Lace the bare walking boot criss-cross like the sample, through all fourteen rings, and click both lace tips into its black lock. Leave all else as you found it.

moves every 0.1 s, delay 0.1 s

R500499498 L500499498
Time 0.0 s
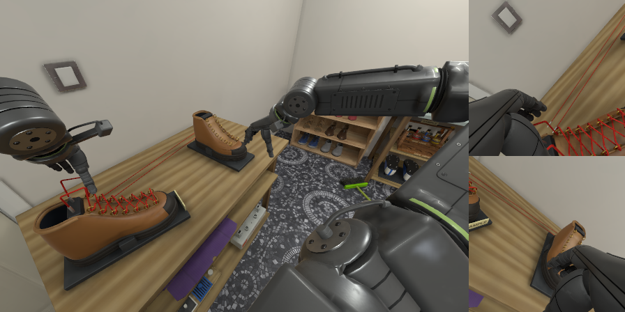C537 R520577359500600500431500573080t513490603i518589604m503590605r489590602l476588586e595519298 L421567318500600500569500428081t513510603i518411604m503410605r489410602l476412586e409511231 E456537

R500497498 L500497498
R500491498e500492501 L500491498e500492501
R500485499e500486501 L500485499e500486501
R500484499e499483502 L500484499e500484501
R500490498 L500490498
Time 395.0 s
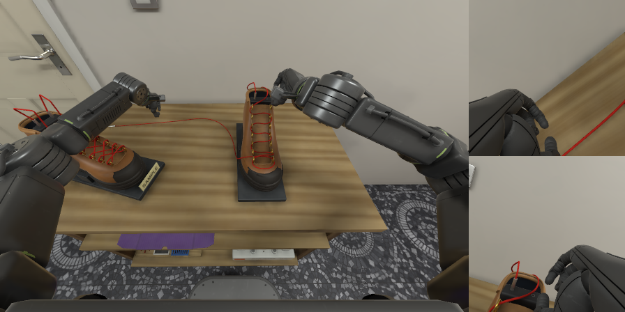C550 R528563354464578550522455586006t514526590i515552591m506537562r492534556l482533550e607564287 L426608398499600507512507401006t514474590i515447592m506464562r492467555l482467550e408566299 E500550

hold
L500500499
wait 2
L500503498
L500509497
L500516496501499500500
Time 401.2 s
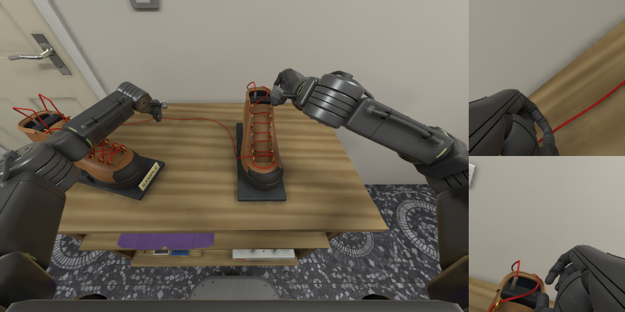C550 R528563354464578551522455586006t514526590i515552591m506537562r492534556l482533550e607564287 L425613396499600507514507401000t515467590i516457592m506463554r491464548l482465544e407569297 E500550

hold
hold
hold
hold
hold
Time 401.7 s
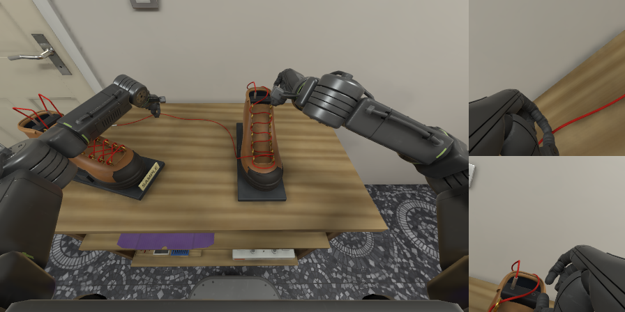C550 R528563354464578550522455586006t514526590i515552591m506537562r492534556l482533550e607564287 L426609396499600507514507401000t515467590i516457592m506463554r491464548l482465544e406567298 E500550

hold
hold
hold
hold
hold
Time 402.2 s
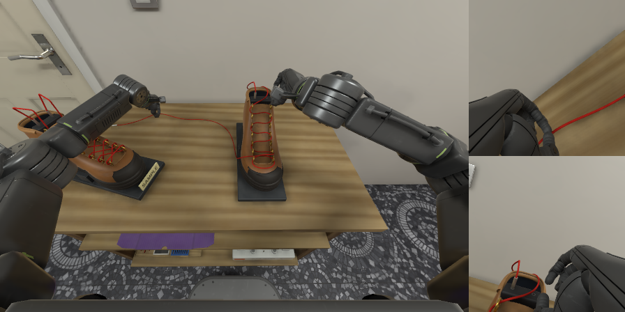C550 R528563354464578550522455586006t514526590i515552591m506537562r492534556l482533550e607564287 L426609396499600507514507401000t515467590i516457592m506463554r491464548l482465544e406567298 E500550

hold
hold
hold
hold
hold
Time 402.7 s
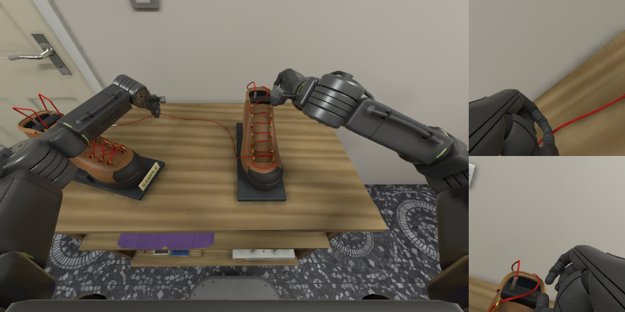C550 R528563354464578550522455586006t514526590i515552591m506537562r492534556l482533550e607564287 L426609396499600507514507401000t515467590i516457592m506463554r491464548l482465544e406567298 E500550

hold
hold
hold
hold
hold
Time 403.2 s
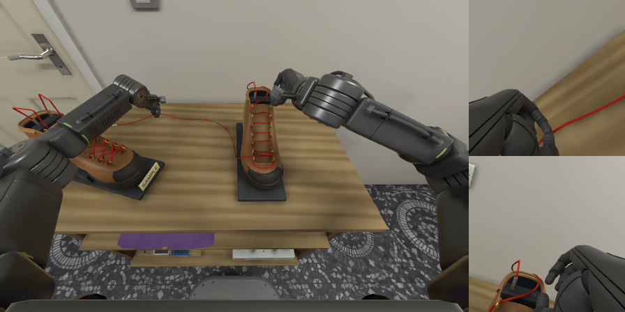C550 R528563354464578550522455586006t514526590i515552591m506537562r492534556l482533550e607564287 L426609396499600507514507401000t515467590i516457592m506463554r491464548l482465544e406567298 E500550

hold
hold
hold
hold
hold
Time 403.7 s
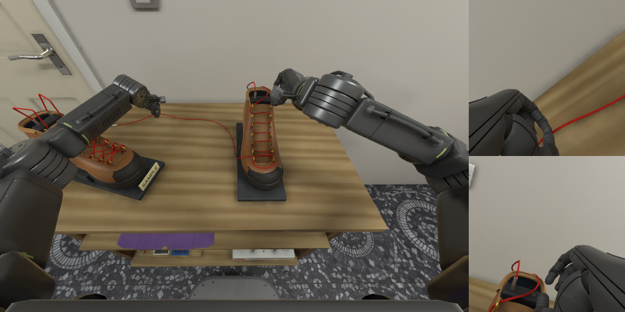C550 R528563354464578550522455586006t514526590i515552591m506537562r492534556l482533550e607564287 L426609396499600507514507401000t515467590i516457592m506463554r491464548l482465544e406567298 E500550

hold
hold
R501497499 L500497499e501494501
R501493499e500494500 L500493499e501491501
R500487499e499489500 L500487499e502486501
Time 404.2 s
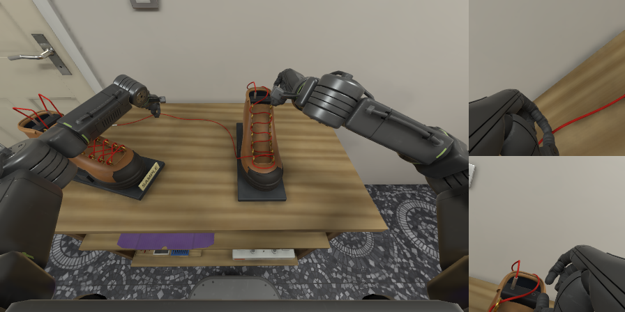C550 R528563354464578550522455586006t514526590i515552591m506537562r492534556l482533550e607564287 L426609396499600507514507401000t515467590i516457592m506463554r491464548l482465544e406567298 E500550

R500482499e499483500 L500481498e502483501
R500476499e499477500 L500476498e502477501
R500472498e500473501 L500472498e502474501
R500467498e499471502 L500467499e502471502
R500468499e499472502 L500467499e502472502
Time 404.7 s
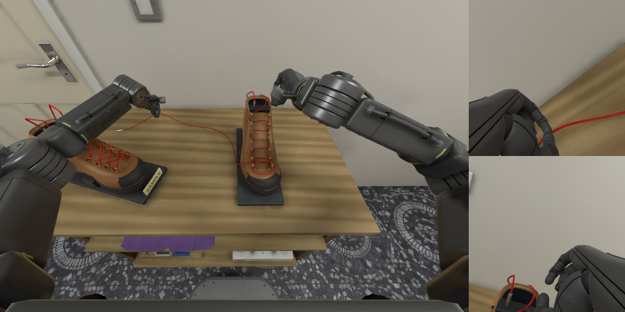C550 R528563354464578551522455586006t514526590i515552591m506537562r492534556l482533550e607565287 L425609396499600507514507401000t515467590i516457592m506463554r491464548l482465544e406567297 E500550

R500471499e499474501 L500470499e502474502
R500473499e499476501 L501473499e502475502
R500477499e500478500 L501477499e502477502
R501478499e500479500 L501478499e502479501
R501480499e500480500 L500479499e502480501
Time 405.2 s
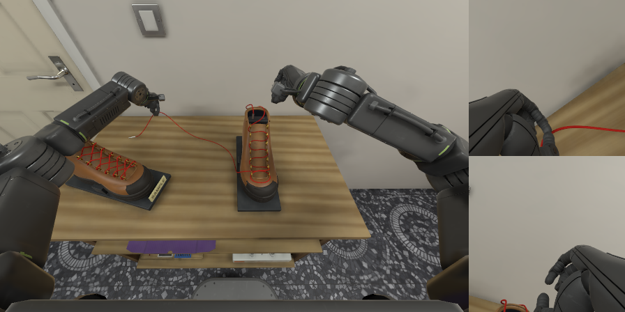C550 R528561354464578550522455586006t514526590i515552591m506537562r492534556l482533550e606563288 L426607396499600507514507401000t515467590i516457592m506463554r491464548l482465544e406566298 E500550

R500480499e499481500 L500480498e502481501
R500478499e499479500 L500478498e502479501
R500475499e499477500 L500475498e503476501
R500473498e500475500 L500473499e503474502
R500473498e499474500 L500472499e503474502
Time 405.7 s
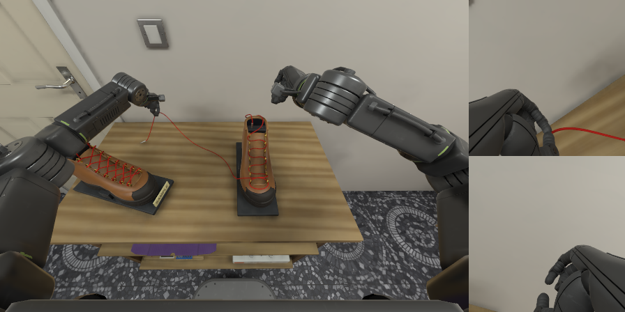C550 R528561354464578550522455586006t514526590i515552591m506537562r492534556l482533550e606564288 L425607396499600507514507401000t515467590i516457592m506463554r491464548l482465544e406566297 E500550

R500473498e500473500 L501473499e503474502
R500473499e500474500 L501473498e502474502
R501472499e500474501 L501473498e502474502
R501475499e499477500 L500475498e502476501
R501476499e500477500 L500475499e503476502
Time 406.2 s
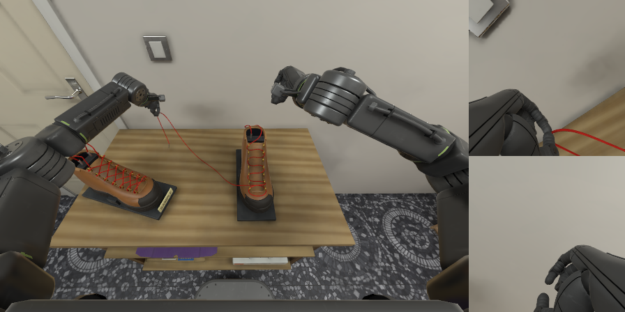C550 R528561354464578550522455586006t514526590i515552591m506537562r492534556l482533550e606564288 L426607396499600507514507401000t515467590i516457592m506463554r491464548l482465544e406566297 E500550

R500476499e499477500 L500475499e503476502
R500474499e499475501 L500474499e503475502
R500474498e499475501 L500474498e502475502
R500476498e500476500 L500476498e502476502
R500480498e500478499 L500479498e503478502
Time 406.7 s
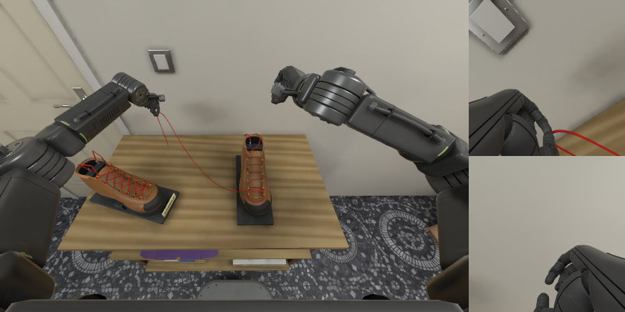C550 R528561354464578550522455586006t514526590i515552591m506537562r492534556l482533550e606564288 L425607396499600507514507401000t515467590i516457592m506463554r491464548l482465544e406566297 E500550

R500485499e500482499 L501484499e504482502
R500491499 L501491499e503488501
Le503495502
hold
hold
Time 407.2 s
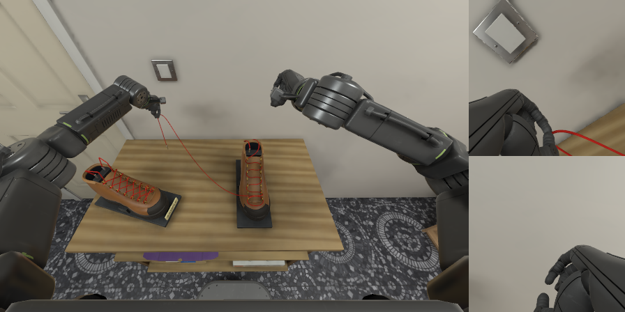C550 R528563354464578550522455586006t514526590i515552591m506537562r492534556l482533550e607565287 L425609396499600507514507401000t515467590i516457592m506463554r491464548l482465544e406567297 E500550

L500498498
hold
hold
hold
hold
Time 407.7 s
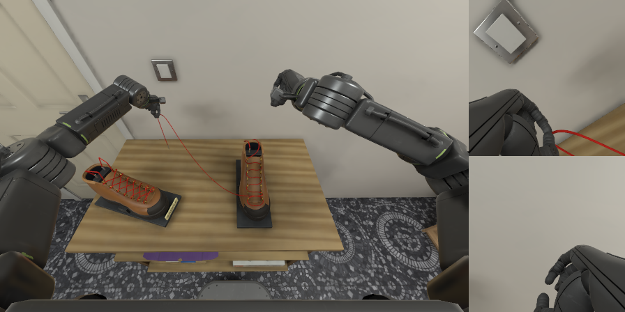C550 R528563354464578550522455586006t514526590i515552591m506537562r492534556l482533550e607565287 L425609396499600507514507401000t515467590i516457592m506463554r491464548l482465544e406567297 E500550

hold
hold
B498498500
B490489500
B479478500
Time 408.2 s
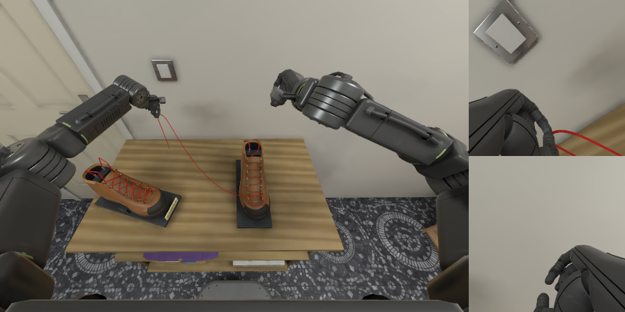C550 R528563354464579550522455586006t514526590i515552591m506537562r492534556l482533550e607565287 L426609396499600507514507401000t515467590i516457592m506463554r491464548l482465544e406567297 E500550

B470468500
B466463500
B466464500
B472470500
B482481500
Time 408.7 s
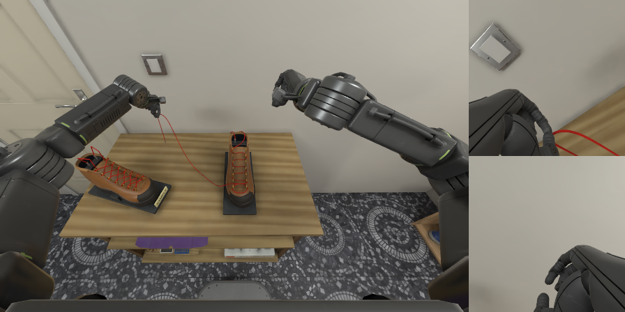C550 R528563354464578551522454586006t514526590i515552591m506537562r492534556l482533550e606565288 L425608396499600508514508401000t515467590i516457592m506463554r491464548l482465544e405567298 E500550

hold
hold
R495500502
hold
hold
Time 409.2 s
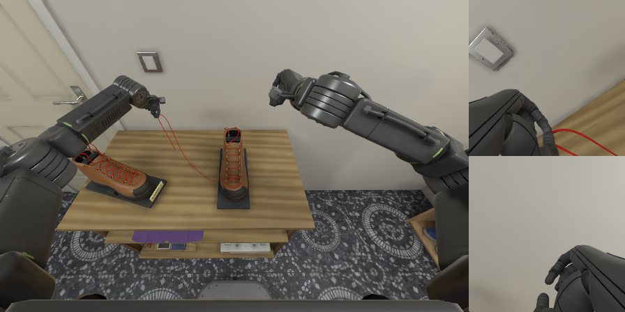C550 R528563355464579550522455587006t514526590i515552591m506537562r492534556l482533550e607565287 L425610396499600507514507401000t515467590i516457592m506463554r491464548l482465544e407567297 E500550

hold
hold
hold
hold
hold
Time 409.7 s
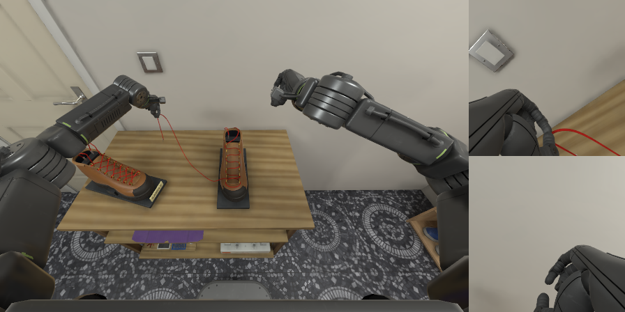C550 R528563354464578551522455586006t514526590i515552591m506537562r492534556l482533550e606565288 L425609396499600507514507401000t515467590i516457592m506463554r491464548l482465544e406567298 E500550

hold
hold
hold
hold
hold
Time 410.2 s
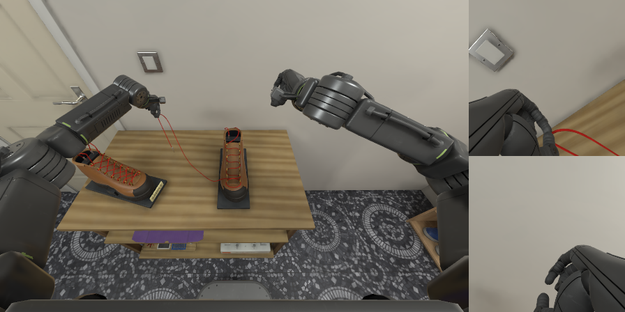C550 R528563354464578551522455586006t514526590i515552591m506537562r492534556l482533550e607565287 L425609396499600507514507401000t515467590i516457592m506463554r491464548l482465544e406567297 E500550

hold
hold
hold
hold
hold
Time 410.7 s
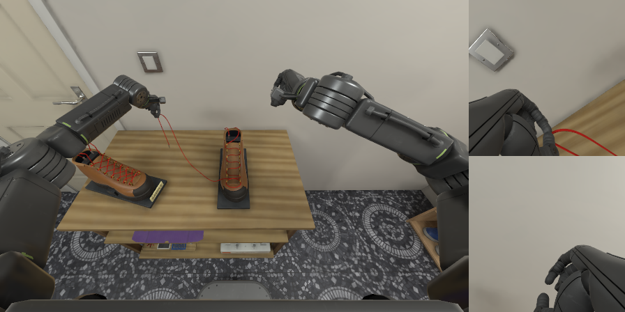C550 R528563354464578550522455586006t514526590i515552591m506537562r492534556l482533550e607565287 L425609396499600507514507401000t515467590i516457592m506463554r491464548l482465544e406567297 E500550

hold
hold
hold
hold
hold
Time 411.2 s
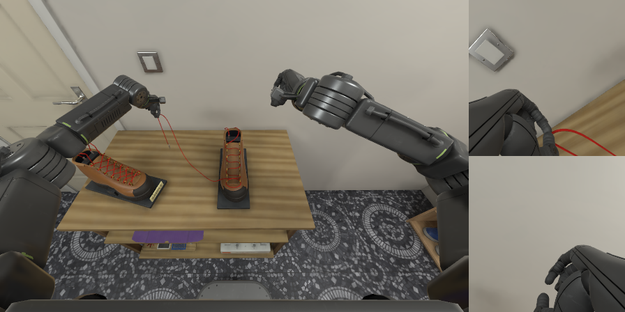C550 R528563354464578550522455586006t514526590i515552591m506537562r492534556l482533550e607565287 L425609396499600507514507401000t515467590i516457592m506463554r491464548l482465544e406567297 E500550

hold
hold
hold
hold
hold
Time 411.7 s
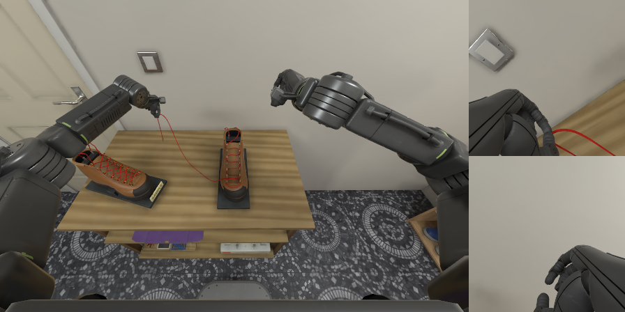C550 R528563354464578550522455586006t514526590i515552591m506537562r492534556l482533550e607565287 L425609396499600507514507401000t515467590i516457592m506463554r491464548l482465544e406567297 E500550

hold
hold
hold
hold
hold
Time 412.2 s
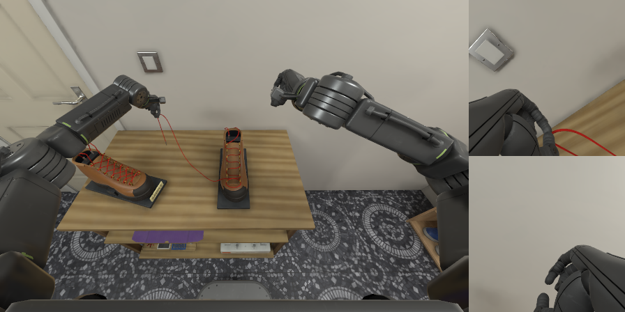C550 R528563354464578550522455586006t514526590i515552591m506537562r492534556l482533550e607565287 L425609396499600507514507401000t515467590i516457592m506463554r491464548l482465544e406567297 E500550

hold
hold
hold
hold
hold
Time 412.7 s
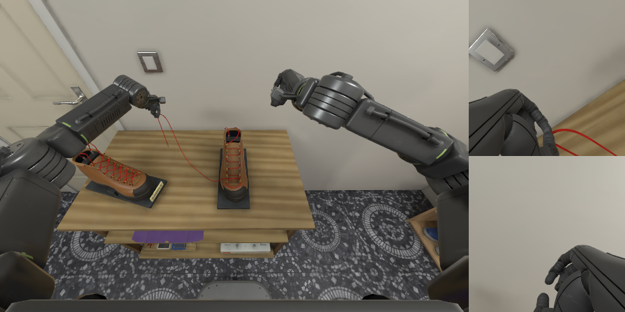C550 R528563354464578550522455586006t514526590i515552591m506537562r492534556l482533550e607565287 L425609396499600507514507401000t515467590i516457592m506463554r491464548l482465544e406567297 E500550

hold
hold
hold
hold
R498502497502498497500 L505493495501500500500
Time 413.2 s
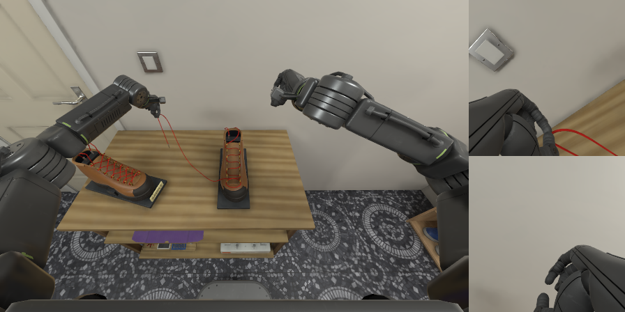C550 R528563354464578550522455586006t514526590i515552591m506537562r492534556l482533550e607565287 L425609396499600507514507401000t515467590i516457592m506463554r491464548l482465544e406567297 E500550

R495504495505497494500 L509487490502500499500
R492506493508495490500 L513481487503501499500
R490507491510494488500 L514479485503501499500
R489509490511493486500 L517476484503501498500
R489510490511492485500 L519474482503501498500
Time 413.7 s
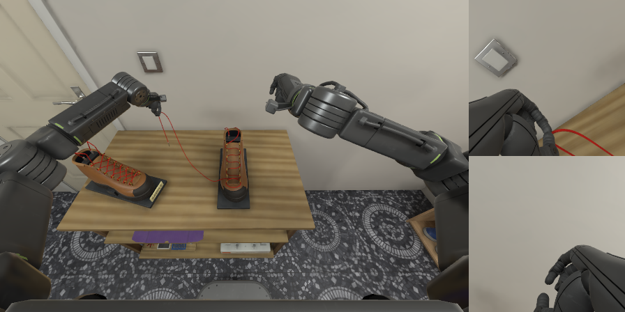C550 R526565353470578555512446583006t514526590i515552591m506537562r492534556l482533550e606566287 L429604393500599510513510401000t515467590i516457592m506463554r491464548l482465544e403566295 E500550

R489510490511492485500 L521470480504501498500
R489510490512492485500 L523468478504502498500
R489510490512492485500 L524466477505502497500
R489510490512492485500 L524466477505502497500
R489510490511492485500e497502501 L524467477504501497500
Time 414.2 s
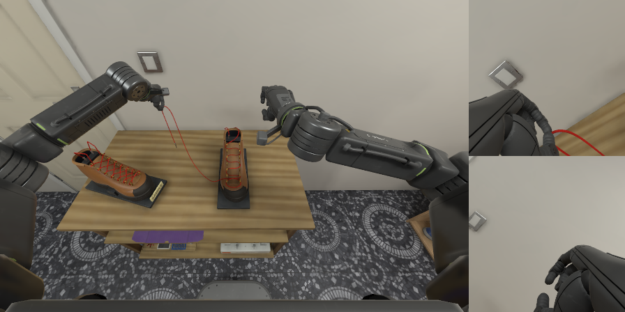C550 R521569349480573565488432572006t514526590i515552591m506537562r492534556l482533550e606568287 L439591384503599517512516402000t515467590i516457592m506463554r491464548l482465544e398563291 E500550

R488511490511492485500e498501501 L524468478504501498500e496489499
R489510490512492485500 L525470478504502498500
R489511490512492485500 L525472477505502498500e497486499
R489511490512492485500 L525476476505502497500e496483498
R489511490511492484500 L525479476505501497500e496479498
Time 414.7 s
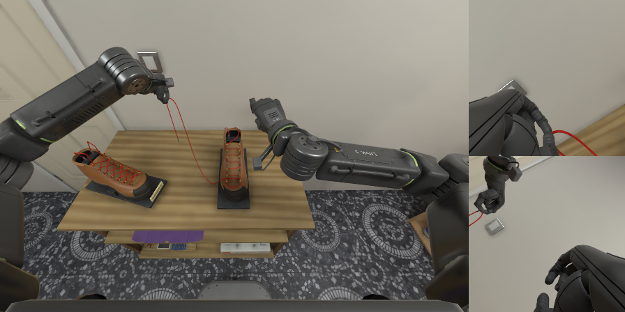C550 R516574346488564576463426556006t514526590i515552591m506537562r492534556l482533550e605570287 L449577375507597524510523403000t515467590i516457592m506463554r491464548l482465544e395559290 E500550

R489510490511492484500 L525482476504502497500e499481500
R489510490512492485500 L526485476504502498500e498481499
R489511490512492485500 L526488476505502498500e499480499
R489511490512492485500 L526491476505502497500e500478499
R488512491511492485500 L526492476505502497500e502477500
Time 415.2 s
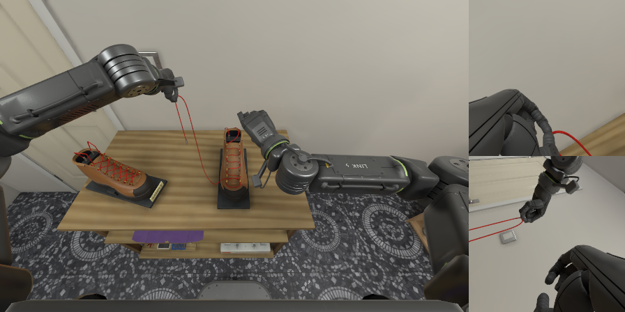C550 R511579342492551585439430537006t514526590i515552591m506537562r492534556l482533550e604571288 L461570365512594531509530405000t515467590i516457592m506463554r491464548l482465544e394550289 E500550

R486512491511492485500 L526492476505502497500e504476501
R484513492511492485500 L525493476505501498500e506479503
R482513492512492485500 L524493478504501498500e507481504
R480514493512492485500 L521494480503501498500e508483504
R479515494512492485500 L518495483503501498500e507483503
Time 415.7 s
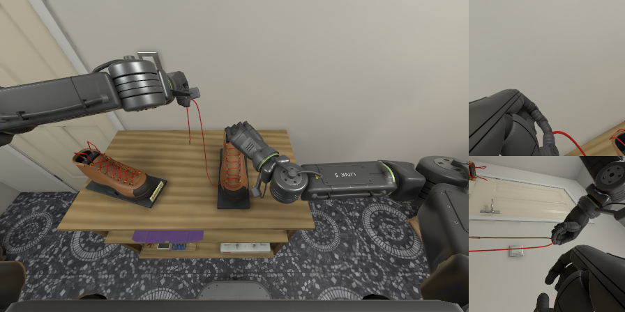C550 R504584339492537592420442517006t514526590i515552591m506537562r492534556l482533550e602573290 L472566355516591539508538408000t515467590i516457592m506463554r491464548l482465544e395540290 E500550

R478516494511492485500 L514496486503501499500e506485502
R478516494511492484500 L512496488502501499500e506488502
R478516493511492484500 L508497491501501499500e505490501
R478515494512492485500 L506498494e504492501
R477515494512492485500 Le501495500
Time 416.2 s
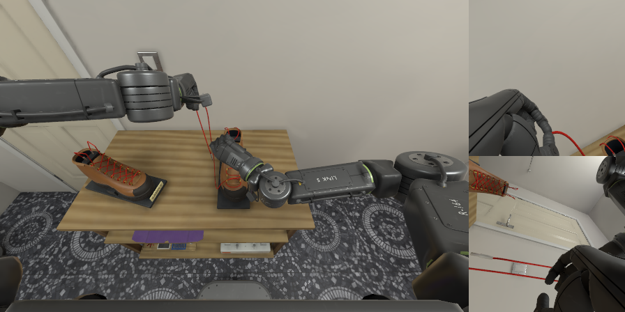C550 R494591337488523597408462498006t514526590i515552591m506537562r492534556l482533550e595574294 L478564349519589542508541409000t515467590i516457592m506463554r491464548l482465544e398533291 E500550

R477515494511492485500
R478515494511492485500
R479514496511493485500 L500499498
R481513499510493487500
R483511503508494489500
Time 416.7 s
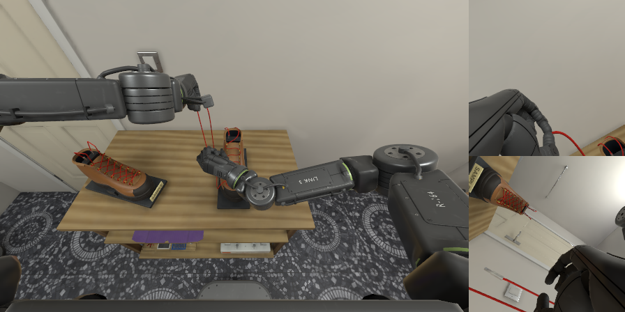C550 R484597335480509598403486482006t514526590i515552591m506537562r492534556l482533550e587573299 L479564348519589542508541409000t515467590i516457592m506463554r491464548l482465544e399532290 E500550

R487508507505496492500
R490505510503498495500e489493507
R494502510
R497500508501499499500 L501499499501500500500
hold
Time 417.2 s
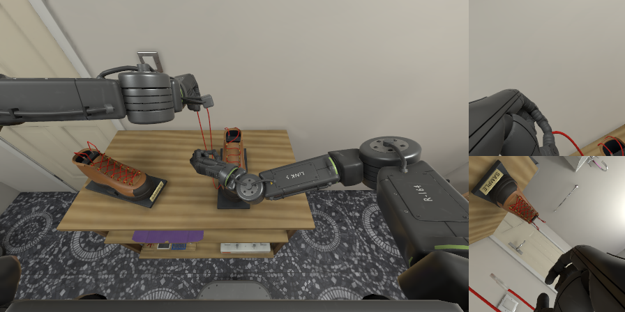C550 R478601339475503597403500475006t514526590i515552591m506537562r492534556l482533550e581571302 L479564348519589542508541409000t515467590i516457592m506463554r491464548l482465544e399532290 E500550

hold
R500499499
hold
hold
hold
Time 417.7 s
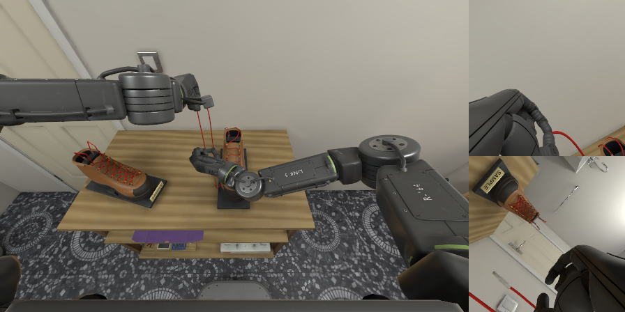C550 R477601340475503597403500475006t514526590i515552591m506537562r492534556l482533550e581571303 L479564348519589542508542409000t515467590i516457592m506463554r491464548l482465544e399532290 E500550

hold
hold
hold
hold
hold
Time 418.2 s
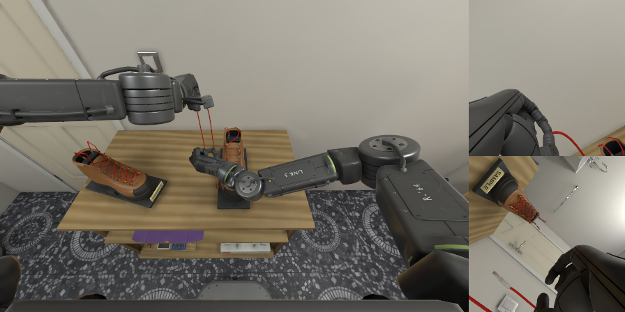C550 R477601340475503597403500475006t514526590i515552591m506537562r492534556l482533550e581571303 L479564348519589542508542409000t515467590i516457592m506463554r491464548l482465544e399532290 E500550

hold
hold
hold
hold
hold
R501499502
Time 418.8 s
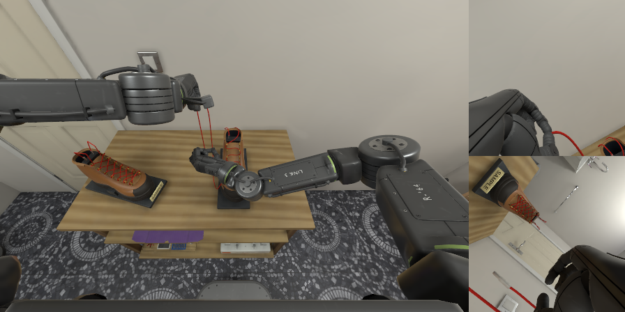C550 R477601340475503597403500475006t514526590i515552591m506537562r492534556l482533550e581571303 L479564348519589542508542409000t515467590i516457592m506463554r491464548l482465544e399532290 E500550

R501500506
R501500511
R500500513
R500499514
R500499513
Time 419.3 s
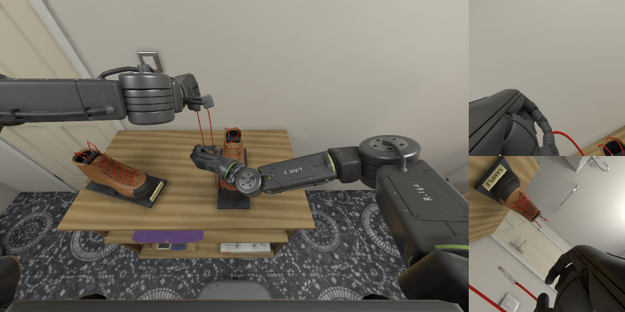C550 R477601344475503597403500475006t514526590i515552591m506537562r492534556l482533550e581571303 L479564348519589542508542409000t515467590i516457592m506463554r491464548l482465544e399532290 E500550

R501499511
R501499507
hold
hold
R500500499
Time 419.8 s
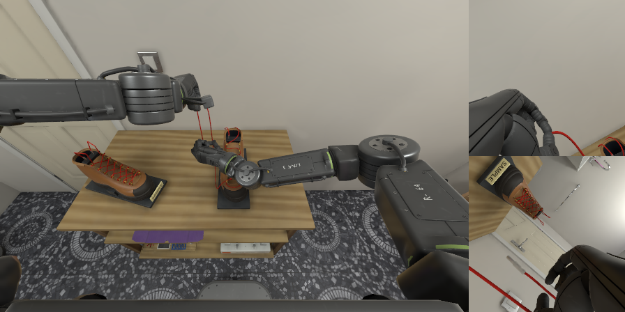C550 R477601349475503597403500475006t514526590i515552591m506537562r492534556l482533550e580571303 L479564348519589542508542409000t515467590i516457592m506463554r491464548l482465544e399532290 E500550

hold
hold
hold
R504502495
R507505491
R510509487e507504496
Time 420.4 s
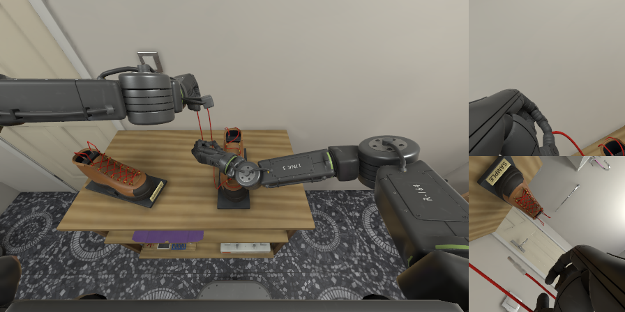C550 R478602348475503597403500475006t514526590i515552591m506537562r492534556l482533550e580571303 L479564348519589542508542409000t515467590i516457592m506463554r491464548l482465544e399532290 E500550

R512511485
R513512484
R513512485
R511511489
R508508494
